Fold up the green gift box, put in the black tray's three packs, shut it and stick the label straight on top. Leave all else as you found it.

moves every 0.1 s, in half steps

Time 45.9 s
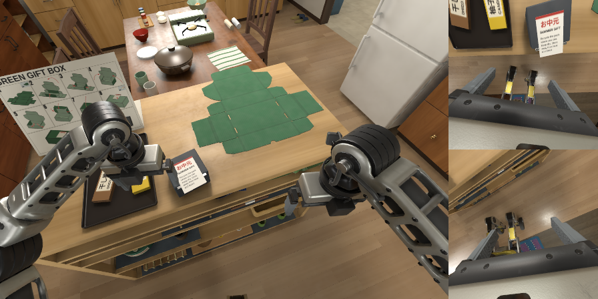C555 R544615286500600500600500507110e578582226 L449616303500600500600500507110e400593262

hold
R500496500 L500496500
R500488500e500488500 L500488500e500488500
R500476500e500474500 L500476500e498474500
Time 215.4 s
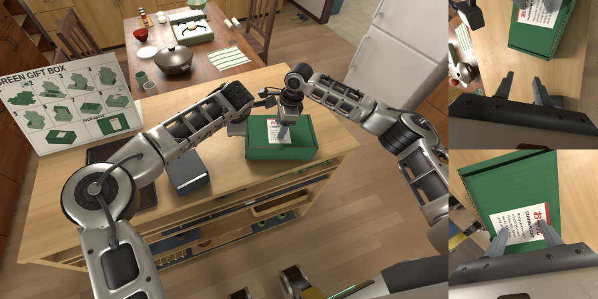C555 R542645370491600501505499600066e602601324 L504620356503586550496550414040e454568275

R500484498500500500500 L488488503488500495540
R502458498 L478476503475502487540
R508428498504500502500 L476470501471502482540
R518414495506500504534 L480472501473502484528
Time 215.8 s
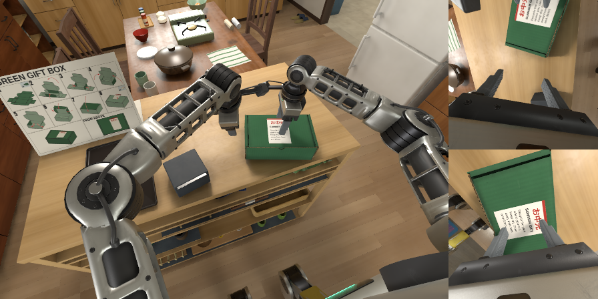C555 R542637370491600503505498600066e603598324 L500616357510592537499537407080e455570276

R541418490508500504500e546464493 L490482501483502491500
R565432482506502502500
R579446477506502502500
R585456477506500504500
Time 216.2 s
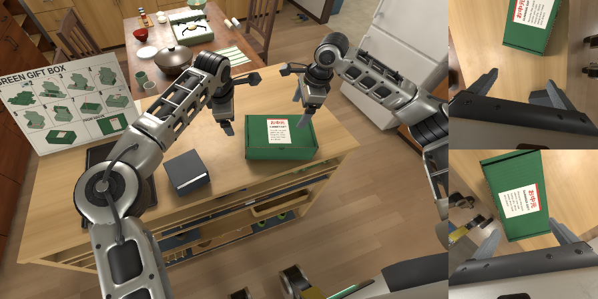C555 R555622366489599509506492599100e615592321 L499614357514594530500530405100e456570277

R589464477506500502500
R587468477506500502500
R571472480504500502500
R553480485504502502500
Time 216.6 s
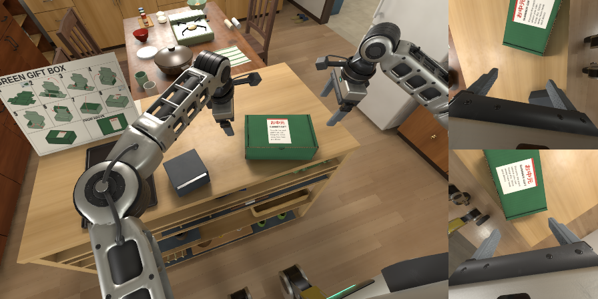C555 R573614361487598514506487599100e631591314 L499614357514594530500531405100e456570277

R528490492
R510498497
L498500500500500498500
hold
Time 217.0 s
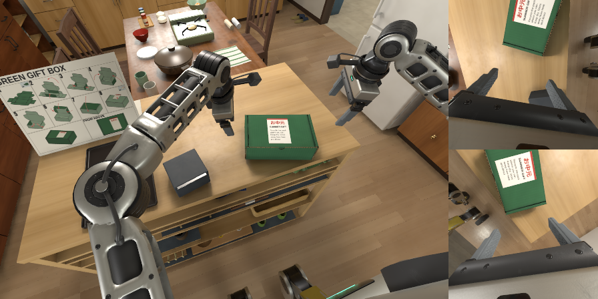C555 R577613360487598515507486599100e634591311 L499614357515594530500531405100e456570277

hold
hold
hold
L502500500
L502500498
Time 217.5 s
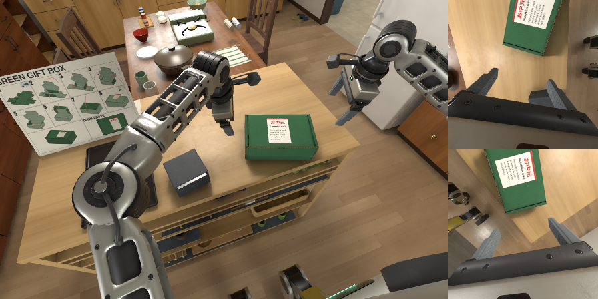C555 R576613360487598515507486599100e634591312 L499614357515594530500531405100e456570277

hold
hold
hold
hold
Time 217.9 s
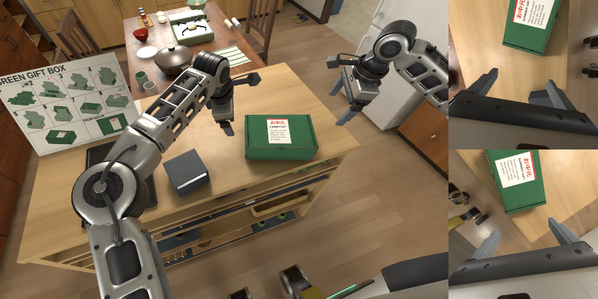C555 R576613360487598515507486599100e634591312 L499614357515594530500531405100e456570277

hold
hold
hold
hold
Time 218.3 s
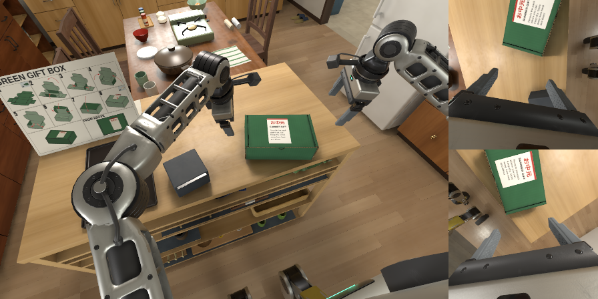C555 R576613360487598515507486599100e634591312 L499614357515594530500531405100e456570277

done
